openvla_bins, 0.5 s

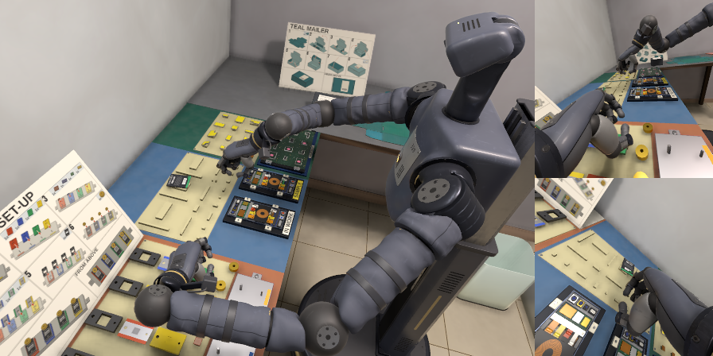R -101 -5 1082, -14 76 64, -98 -21 4, 4, tips 17 33 107, 18 61 108, 6 43 74, -10 40 66, -21 39 60. L -133 203 861, 38 35 86, 17 89 -43, 5, tips 18 -33 106, 18 -61 108, 6 -44 75, -10 -40 66, -21 -39 60. Base. Camera 790, 10 -76 -65

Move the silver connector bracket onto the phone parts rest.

126 134 109 132 124 133 11 128 128 128 128 128 128 128 128 128 128 128 128 128 128 128 128 128 128 128 128 128 13 128 128 128 128 128 128 128 128 128 128 128 128 128 128 128 128 128 128
